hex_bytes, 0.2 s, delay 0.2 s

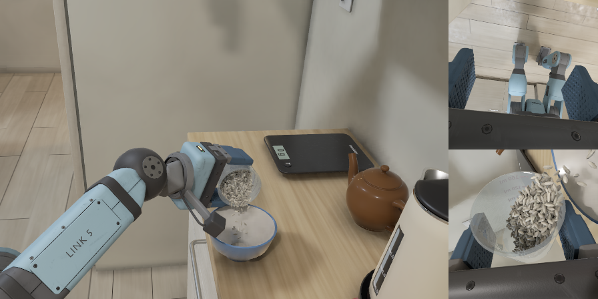R 37 420 650, 79 32 53, -31 94 -11, 67. L -55 135 1011, 0 100 0, 16 0 -99, 94. Camera 539, 3 49 87, 100 -6 0

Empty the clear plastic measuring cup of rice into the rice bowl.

8527EB7FC83C7E59D2546800800800800800800000
